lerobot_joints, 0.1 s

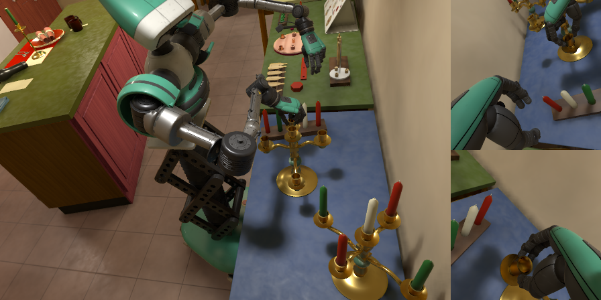R joints 74 23 -94 115 32 -81 83, 398 63 200, 2 2 -100, 97 25 3, 22, tips 9 28 124, 25 65 125, 6 65 125, -10 43 56, -22 42 51. L joints 100 76 -104 99 118 -56 -50, 467 299 277, 0 0 -100, -46 89 0, 42, tips 16 -18 124, 23 -75 125, 6 -75 125, -10 -40 66, -21 -39 60. Torso joints 342. Base. Camera 503 -861 1022, -29 65 -70, 96 20 -22
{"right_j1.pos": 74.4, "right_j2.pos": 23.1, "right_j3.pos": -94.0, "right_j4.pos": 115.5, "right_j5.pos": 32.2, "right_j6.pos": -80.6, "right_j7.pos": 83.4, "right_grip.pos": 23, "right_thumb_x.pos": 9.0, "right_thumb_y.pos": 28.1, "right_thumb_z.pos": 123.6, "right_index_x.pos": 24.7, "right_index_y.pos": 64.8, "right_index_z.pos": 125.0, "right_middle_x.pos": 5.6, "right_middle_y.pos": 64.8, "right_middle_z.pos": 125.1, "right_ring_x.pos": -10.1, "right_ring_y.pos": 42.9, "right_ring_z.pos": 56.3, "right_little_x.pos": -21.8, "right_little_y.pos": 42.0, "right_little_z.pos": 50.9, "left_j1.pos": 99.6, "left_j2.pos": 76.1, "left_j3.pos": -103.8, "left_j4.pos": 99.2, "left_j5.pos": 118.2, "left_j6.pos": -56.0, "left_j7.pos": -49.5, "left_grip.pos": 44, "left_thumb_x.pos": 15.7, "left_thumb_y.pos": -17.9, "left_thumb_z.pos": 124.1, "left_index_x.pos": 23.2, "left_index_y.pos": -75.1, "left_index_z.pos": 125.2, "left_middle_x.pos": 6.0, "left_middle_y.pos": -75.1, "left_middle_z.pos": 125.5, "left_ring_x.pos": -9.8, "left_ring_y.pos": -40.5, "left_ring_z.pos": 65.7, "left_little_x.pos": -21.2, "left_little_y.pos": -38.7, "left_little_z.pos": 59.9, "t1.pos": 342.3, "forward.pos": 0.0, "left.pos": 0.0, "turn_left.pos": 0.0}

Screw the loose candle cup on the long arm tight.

{"right_j1.pos": 74.6, "right_j2.pos": 23.4, "right_j3.pos": -94.0, "right_j4.pos": 115.9, "right_j5.pos": 31.9, "right_j6.pos": -80.9, "right_j7.pos": 83.5, "right_grip.pos": 25, "right_thumb_x.pos": 9.9, "right_thumb_y.pos": 26.9, "right_thumb_z.pos": 123.5, "right_index_x.pos": 24.7, "right_index_y.pos": 66.9, "right_index_z.pos": 125.0, "right_middle_x.pos": 5.6, "right_middle_y.pos": 66.3, "right_middle_z.pos": 125.1, "right_ring_x.pos": -10.1, "right_ring_y.pos": 42.9, "right_ring_z.pos": 56.7, "right_little_x.pos": -21.5, "right_little_y.pos": 42.0, "right_little_z.pos": 50.7, "left_j1.pos": 98.5, "left_j2.pos": 77.6, "left_j3.pos": -103.2, "left_j4.pos": 105.5, "left_j5.pos": 118.2, "left_j6.pos": -56.9, "left_j7.pos": -52.5, "left_grip.pos": 44, "left_thumb_x.pos": 15.7, "left_thumb_y.pos": -17.7, "left_thumb_z.pos": 124.0, "left_index_x.pos": 23.1, "left_index_y.pos": -75.6, "left_index_z.pos": 125.2, "left_middle_x.pos": 6.0, "left_middle_y.pos": -75.1, "left_middle_z.pos": 125.5, "left_ring_x.pos": -9.9, "left_ring_y.pos": -40.6, "left_ring_z.pos": 65.3, "left_little_x.pos": -20.9, "left_little_y.pos": -38.7, "left_little_z.pos": 59.9, "t1.pos": 342.3, "forward.pos": 0.0, "left.pos": 0.0, "turn_left.pos": 0.0}
